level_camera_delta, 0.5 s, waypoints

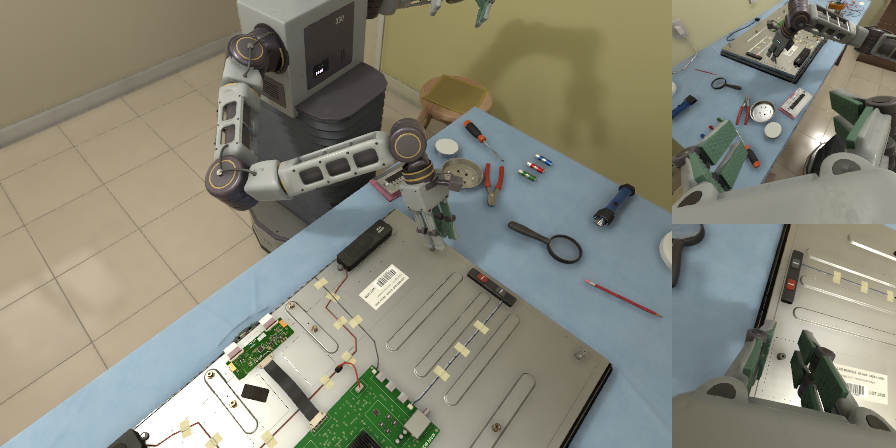R 230 718 511, 38 82 -42, -73 -1 -68, 32. L 308 487 1020, -19 61 -77, -98 -20 9, 110. Camera 818, 0 80 60, 100 0 0

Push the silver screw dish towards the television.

R541492586497479494529 L500500500
